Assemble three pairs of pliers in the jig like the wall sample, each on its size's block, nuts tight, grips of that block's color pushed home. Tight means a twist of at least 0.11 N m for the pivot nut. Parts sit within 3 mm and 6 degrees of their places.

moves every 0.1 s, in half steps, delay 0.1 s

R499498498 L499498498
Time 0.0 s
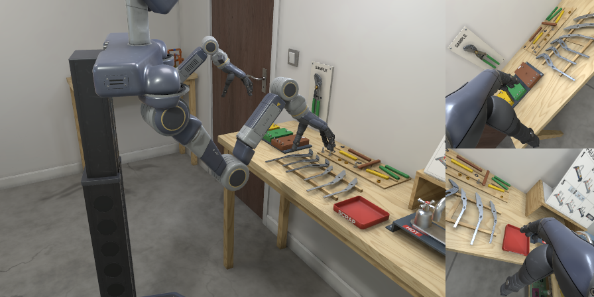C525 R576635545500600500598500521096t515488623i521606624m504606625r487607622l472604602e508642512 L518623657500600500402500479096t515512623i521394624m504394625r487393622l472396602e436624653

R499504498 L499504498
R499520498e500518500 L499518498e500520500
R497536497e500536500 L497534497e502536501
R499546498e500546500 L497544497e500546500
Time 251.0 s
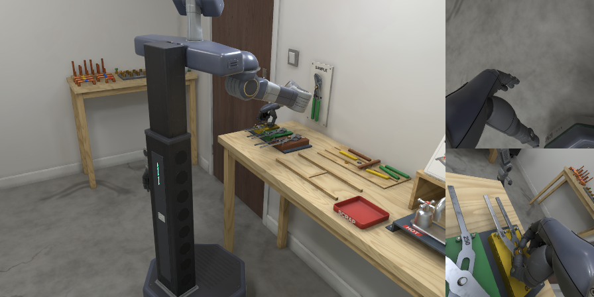C525 R558684722496600501403496524004t518533607i519560608m506544574r490540566l479539559e579623644 L408783730526588460549452427096t515512623i521394624m504394625r487393622l472396602e441673686

Rt500499499i500498499
Rt500503497i500496497m500500497r500500498l500501498
Rt500506496i501493496r500500497l500500497
Rm500500497l501500497
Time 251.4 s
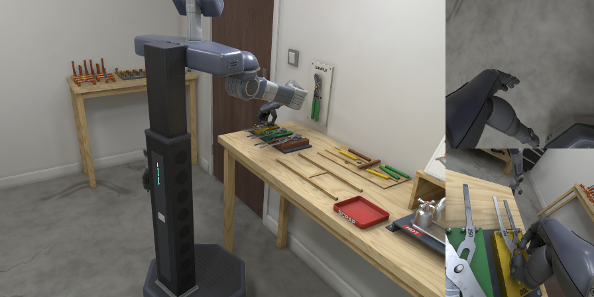C525 R558684722495600501402495520003t518533606i518559607m507544572r490540564l479539558e578623645 L408783730526588460549452427096t515512623i521394624m504394625r487393622l472396602e441673686

Rt500507497i501492497m500500497r500500497l501500497
R501500496501522498500t501512495i502488494m500500497r500500497e518502478
R503502497501560498500t502517491i503483490m500500497l500500498
R503504497500586500500t502518490i504483489m500500497r500500497l500500498
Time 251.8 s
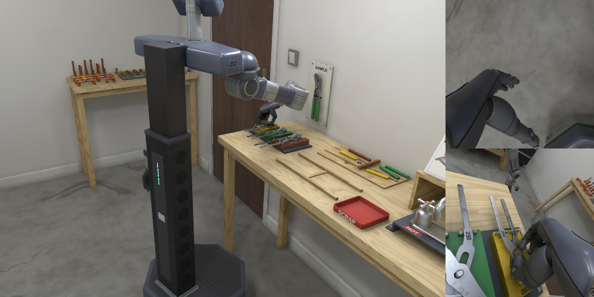C525 R558684722497600502408497539003t517534606i518558608m507544569r490540561l479539555e582624638 L408783730526588460549452427096t515512623i521394624m504394625r487393622l472396602e441673686

R505504497500594500500t503519489i504482488m500500497l500500498e538512413
R503504497500590500500m500500497r500501497l500501498
R503504497500582500500m500500497
R503506495500574500500e513492466
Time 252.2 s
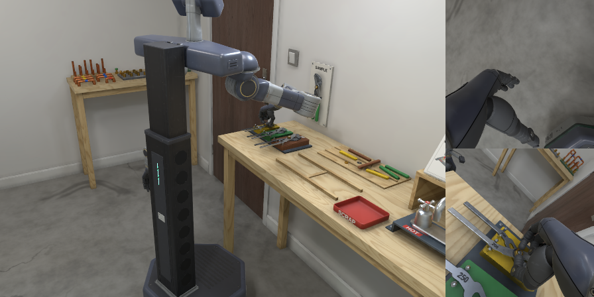C525 R559684722499600503451497587003t517534606i518558608m507544565r490541558l479540552e588624623 L408783730526588460549452427096t515512623i521394624m504394625r487393622l472396602e441673685

R502506494500570500500m500501498r499501499l500501499e499522473
R502506494500572500500e488540482
R502506494500570500500
R503506497500548500500r500501499l500501499
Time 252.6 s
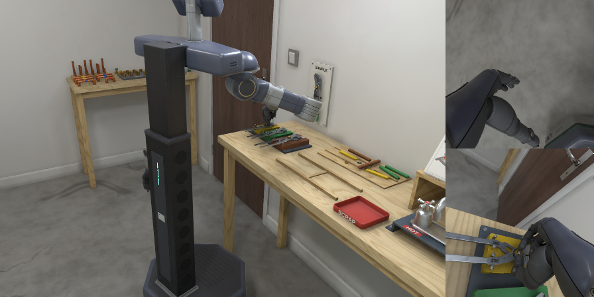C525 R559684722500600504501496600003t517534606i518559608m507545563r490541557l478541552e587629620 L408783730526588460549452427096t515512623i521394624m504394625r487393622l472396602e441673686

hold
hold
hold
R502506494498540499500
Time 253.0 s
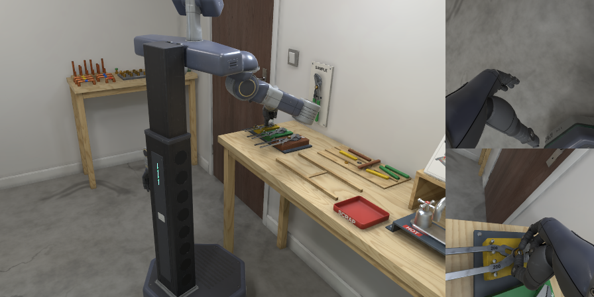C525 R559684722500600504509496600003t517534606i518558608m507545563r490542556l478542551e586631620 L408783730526588460549452427096t515512623i521394624m504394625r487393622l472396602e441673686

R502506494498578499500
R502506494501596498500
R502506494501596498500e455530562
R502506494500564500500
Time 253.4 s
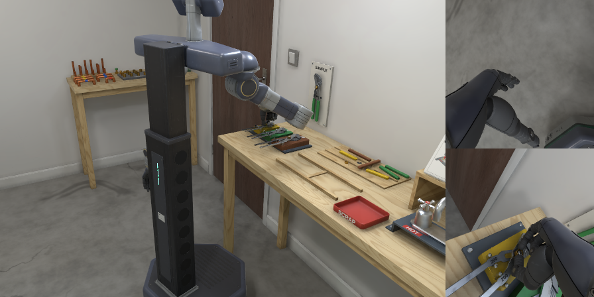C525 R559684721503600504570496572003t516534606i518559608m507545563r490542556l478542551e578638630 L408783730526588460549452427096t515512623i521394624m504394625r487393622l472396602e441673686

R502506494498526499500
hold
hold
R503506495498530499500
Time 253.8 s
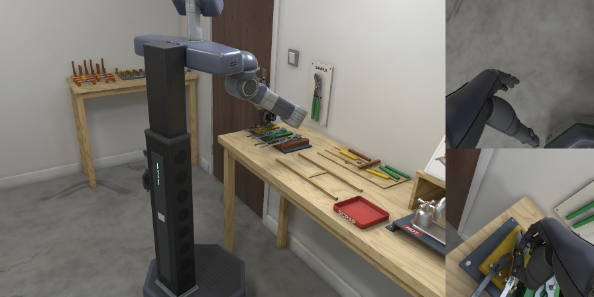C525 R559683721503600503573496568003t515534606i519559608m507545563r490542556l478542551e577639632 L408783730526588460549452427096t515512623i521394624m504394625r487393622l472396602e441673686

R502506492498556499500
R502506492498566499500
R502506492498564499500e460502551
R502506492498542499500e474498535
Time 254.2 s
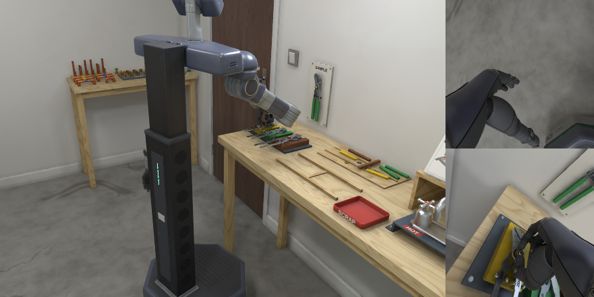C525 R559683721503600502594496533003t513534606i519559608m507545563r490542556l478542551e569640642 L408783730526588460549452428096t515512623i521394624m504394625r487393622l472396602e441673686

R502506492498518499500e488500513
Re495502503
Rt510519489r500501499
R503506490498500499500t507515492i502485491
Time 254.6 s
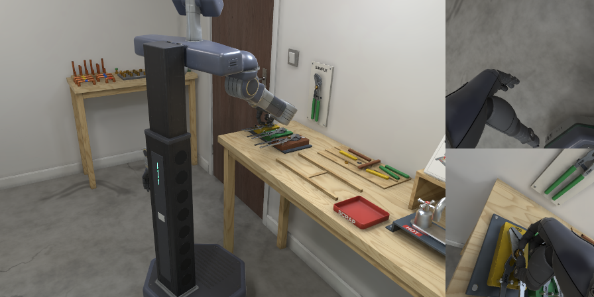C525 R559683721504600502596496526003t513534606i519559608m507545563r490542556l478542551e568640644 L408783730526588460549452427096t515512623i521394624m504394625r487393622l472396602e441673686

R503506490498488499500t503505498i501494498r500501500
R502504492500476500500t499499500i499501500r500499501
R502504494500480500500t498498500i499503500
R502500494t498496501i499504500
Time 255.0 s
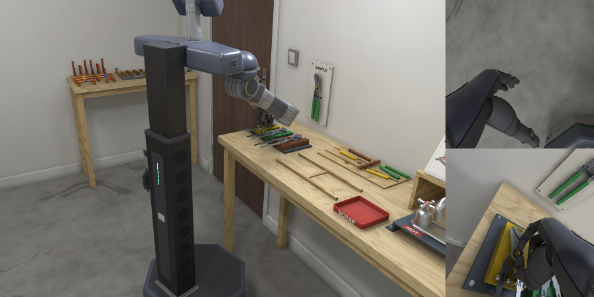C525 R559684721503600502592496538005t513533606i519560608m507545563r490542556l478542551e570640640 L408783730526588460549452427096t515512623i521394624m504394625r487393622l472396602e441673686

R501478498t499495501i499505500
R501454498t501497500i499504500m500499503r500499502l500499501e510478511
R499440498t503499499m500500506r500499504l501497503
R501440498t504500499i499501499m500500506l501498505
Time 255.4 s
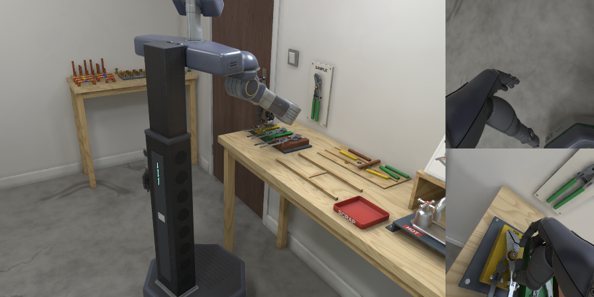C525 R559676721504600502592496538011t514528607i518565608m507544566r490541558l478541552e572637642 L408783730526588460549452427096t515512623i521394624m504394625r487393622l472396602e441673686

R501462498m500500506r500499506
Rt502500500i499500500m500499505l500500502
R499498496m500499504r500500504l500500502
Rr500500502
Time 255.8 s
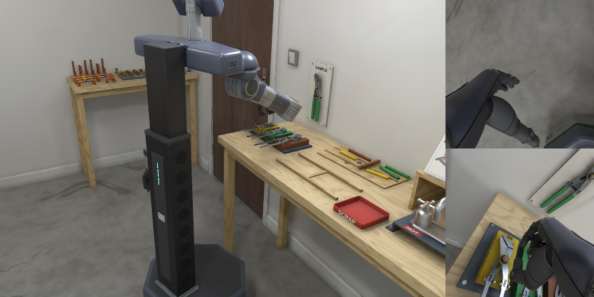C525 R559671721504600502592496539011t517528606i517565608m507543573r490540564l478539556e572635643 L408783730526588460549452427096t515512623i521394624m504394625r487393622l472396602e441673686

Rl500500502
Rt501498504i499504506m500500501r500500501l500500502
Rt501487514i497516515
R501500498t502471518i497531516
Rt499466513i499534509l501500501
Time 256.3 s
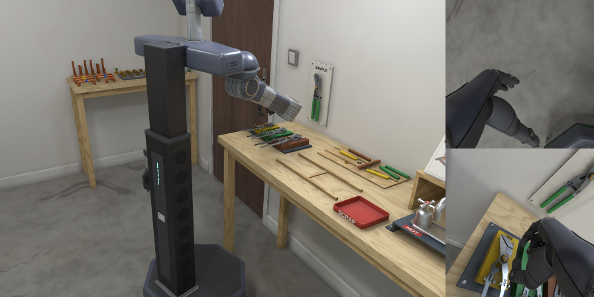C525 R559671721504600502592496538023t518522616i515576620m507543574r490540566l478539559e572635643 L408783730526588460549452427096t515512623i521394624m504394625r487393622l472396602e441673686

Rt499472503i501523501
Rt497485498i501510498
hold
hold
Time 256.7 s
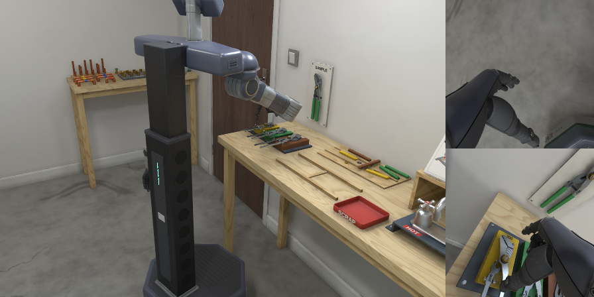C525 R559671721504600502592496538070t516489623i515605624m507543574r490540566l479539559e572635643 L408783730526588460549452427096t515512623i521394624m504394625r487393622l472396602e441673686

Ri500501500
hold
R501498496
R515496483
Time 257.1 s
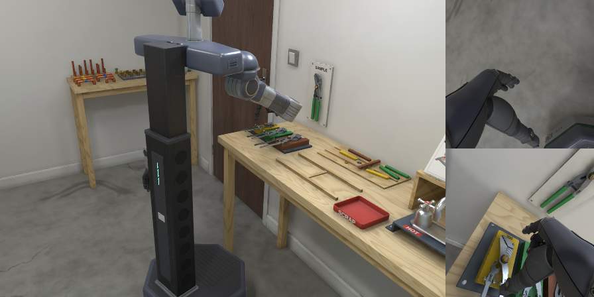C525 R559671721504600502592496538072t516488623i515606624m507543574r490540566l479539559e572635643 L408783730526588460549452427096t515512623i521394624m504394625r487393622l472396602e441673686

R536492466500498500500t499506501i500497501
R557494447500496500500t500516502i500490502e537504439
R571496434500496500500t500516501i500489501e542504420
R577498429499494502500t500513500i500487500e539506409
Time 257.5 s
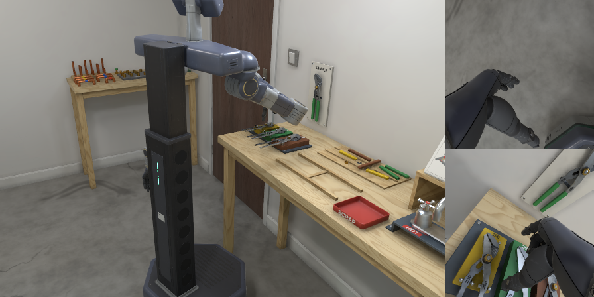C525 R570670711504600502591496540054t515501625i515597626m507543574r490540566l479539559e579637630 L408783730526588460549452427096t515512623i521394624m504394625r487393622l472396602e441673686

R577500429499492502500t500511500i500489500e529508404
R577500429499492502500t500515500i500487500e524504401
R577498429498492501500t500516500i500487500
R579498430498492499500t500512500i500488500
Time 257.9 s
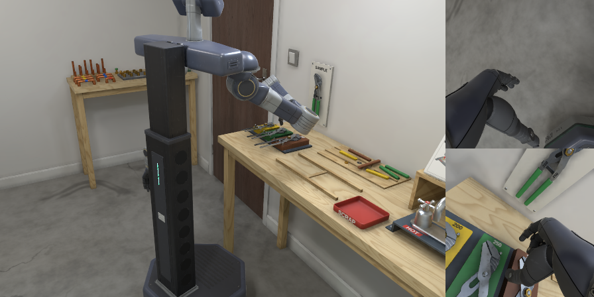C525 R587670695502600501589498546030t515517625i515581625m507543574r490540566l479539559e585638609 L408783730526588460549452427096t515512623i521394624m504394625r487393622l472396602e441673686

R579500430500492500500t500509500i500488500e502498407
R577498429499492502500t500508500i500488500e497494410
R577498429499494502500t500500499i500497500e491494415
R577498429500492500500t501512497i502487497m500500498r500500498l500500499e487492422
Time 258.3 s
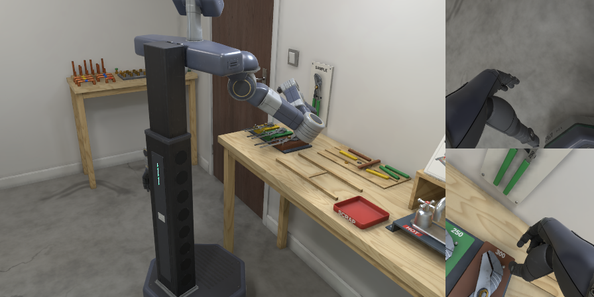C525 R604670680501600501586499551014t515526624i515568625m507543574r490540566l479539559e584637589 L408783730526588460549452427096t515512623i521394624m504394625r487393622l472396602e441673686

R579500430500492500500t500501500i500498500m499500500r499500500l500500501e486490428
R579498430500492500500t501512497i502487497m500500499r500500499l500500499
R577498429500494500500t499496501i498504501m500500501r500500501l500500501
R576502431499494502500t500505499i500495499l500500499
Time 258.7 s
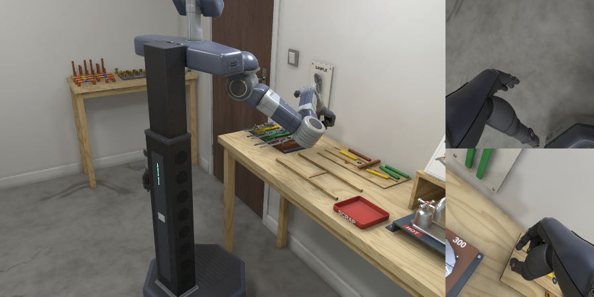C525 R621670665501600501583499556003t516534622i517560624m506543573r490540565l479539559e580635574 L408783730526588460549452427096t515512623i521394624m504394625r487393622l472396602e441673686

R576506431498494501500t499495502i498505502l500500501e490484460
R571516434498494499500t500507498i501493498m500500499r500500499l500500499e490488468
R565530441t499496501i499504501m500500501r500500501l500500501e486498476
R544540458t500497501
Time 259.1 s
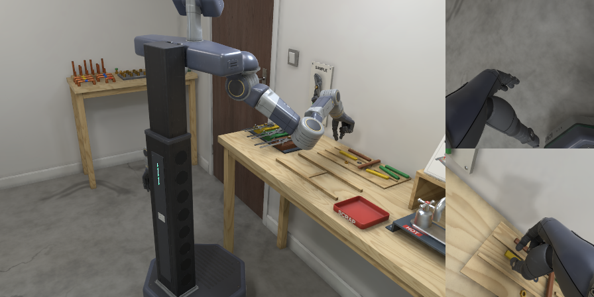C525 R637674651500600500581500559002t515534623i516559624m507543573r490540565l479539559e577633567 L408783730526588460549452427096t515512623i521394624m504394625r487393622l472396602e441673686

R523544477r500500501
R506530491
hold
hold
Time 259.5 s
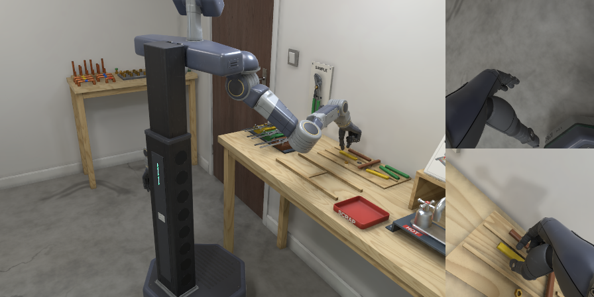C525 R640680648500600500581500559010t515529624i515565625m507543575r490540566l478539560e575636567 L408783730526588460549452427096t515512623i521394624m504394625r487393622l472396602e441673686

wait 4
R498498501
hold
R498498501
hold
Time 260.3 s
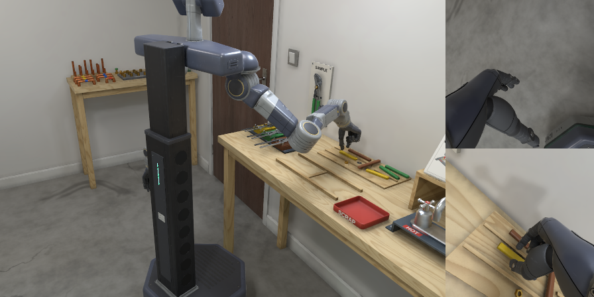C525 R640680648500600500581500559010t515529624i515565625m507543575r490540566l478539560e575636567 L408783730526588460549452427096t515512623i521394624m504394625r487393622l472396602e441673686

hold
R498498499500498500500e505488495
Re516464488
Re523444483
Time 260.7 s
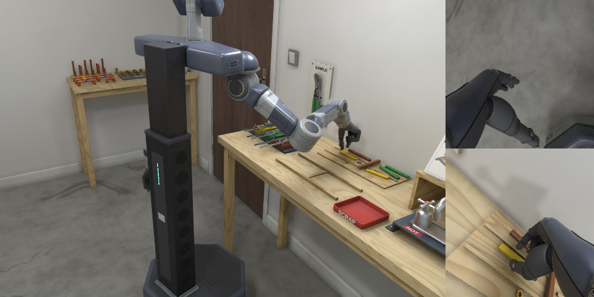C525 R640680648500600499580500560010t515529624i515565625m507543575r490540566l478539560e577632566 L408783730526588460549452427096t515512623i521394624m504394625r487393622l472396602e441673686

Re524434486
Re523432490
Re524430496
Re521432499
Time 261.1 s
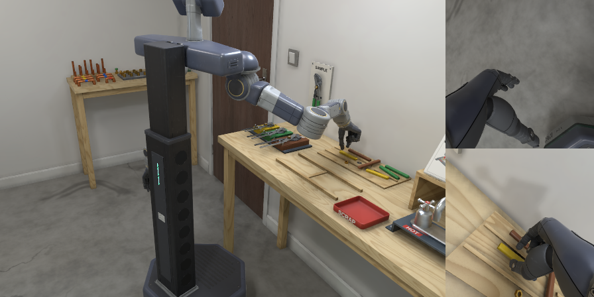C525 R640680648500600499580500560010t515529624i515565625m507543575r490540566l478539560e582618564 L408783730526588460549452427096t515512623i521394624m504394625r487393622l472396602e441673686

Re512456501
hold
hold
hold
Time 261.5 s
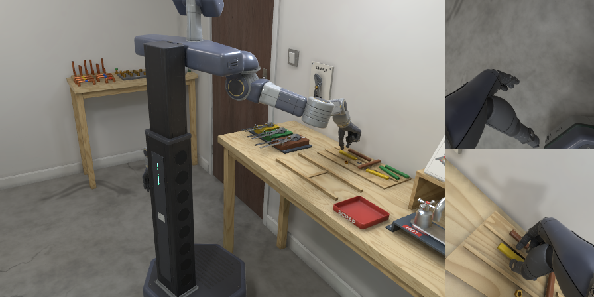C525 R640680648500600500580500560010t515529624i515565625m507543575r490540566l478539560e583612564 L408783730526588460549452427096t515512623i521394624m504394625r487393622l472396602e441673686

R501508511502512501500
R503518521502522501500
R500528516500518500500
R497532505e503516513
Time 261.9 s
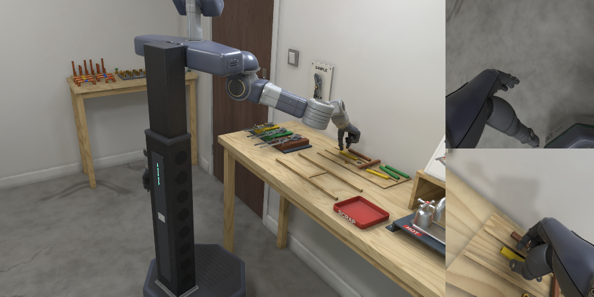C525 R640684651500600500586500551010t515529624i515565625m507543575r490540566l478539560e585616568 L408783730526588460549452427096t515512623i521394624m504394625r487393622l472396602e441673686

R491520496500496500500e499502498
R486506490501488498500
R483500487501484498500
R484498490500486500500
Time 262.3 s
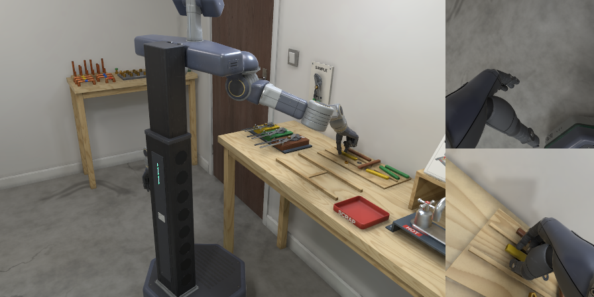C525 R638687650500600500583500556010t515529624i515565625m507543575r490540566l478539560e584616565 L408783730526588460549452427096t515512623i521394624m504394625r487393622l472396602e441673686

R489498495500492500500
R496500499
R503500503
R509500506
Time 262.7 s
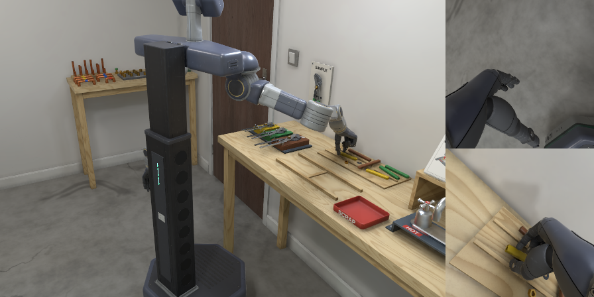C525 R637687649500600500581500559010t515529624i515565625m507543575r490540566l478539560e583616565 L408783730526588460549452427096t515512623i521394624m504394625r487393622l472396602e441673686

R507502504
R502506501
R498510499
R498510499
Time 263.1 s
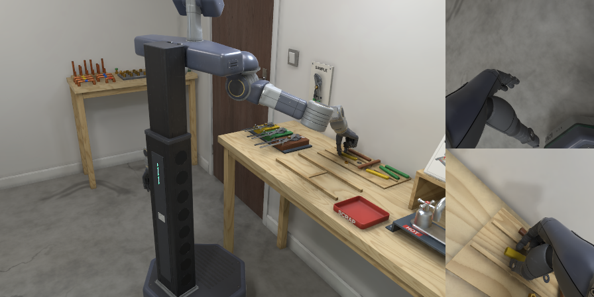C525 R639689650500600500581500559010t515529624i515565625m507543575r490540566l478539560e584617566 L408783730526588460549452427096t515512623i521394624m504394625r487393622l472396602e441673686

hold
Rt500499500
Rt500504500i501496500
Rt500505500
Ri501495500
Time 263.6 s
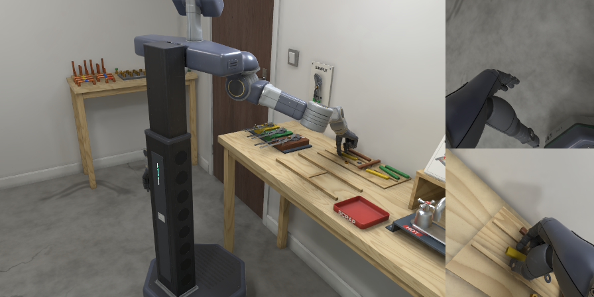C525 R638689650500600500581500559007t515530625i516562625m507543575r490540566l478539560e584617566 L408783730526588460549452427096t515512623i521394624m504394625r487393622l472396602e441673686

Rt500506500i500495500
Rt500504500i500497500
Rt500505499i500496499m500500499r500500499l500500499
Rt501510497i501493497m500500497r500500497l500500497
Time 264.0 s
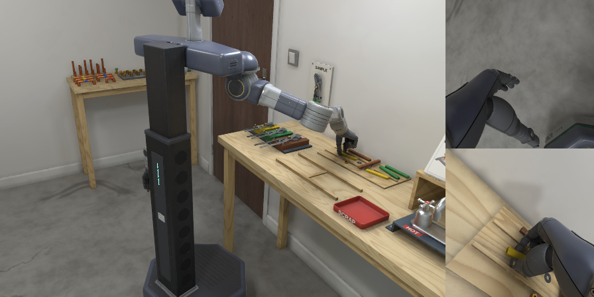C525 R638689650500600500581500559005t515532625i516560626m507543575r490540566l478539560e584617566 L408783730526588460549452427096t515512623i521394624m504394625r487393622l472396602e441673686

Rt502513495i502490496l501500497
R499504498500500500500m500500497r500500497
Rt501513496i502489497m500500497r500500497l501501497
Rm500500497r500500497
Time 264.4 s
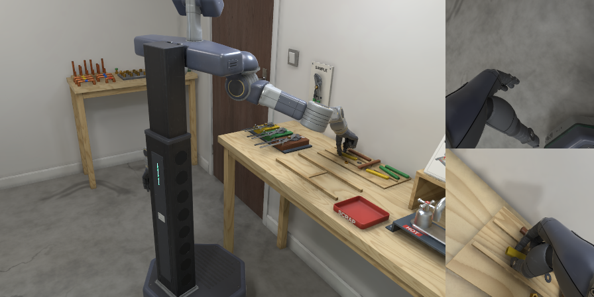C525 R638689650500600500581500559003t515533624i516559625m507543570r490540562l479540556e584617566 L408783730526588460549452427096t515512623i521394624m504394625r487393622l472396602e441673686

Rm500500497r500500497
Rm500500497r500500497l500500498
R498502499
Rm500500497r500501497l500500498
R498498499
